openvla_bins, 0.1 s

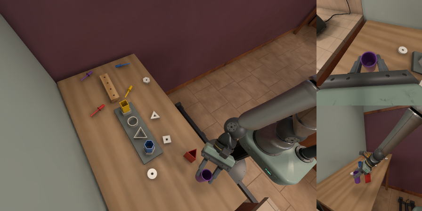R 182 277 606, -44 88 20, -85 -48 22, 42. Base. Camera 788, 6 -51 -86

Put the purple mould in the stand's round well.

117 114 123 128 131 133 78 128 128 128
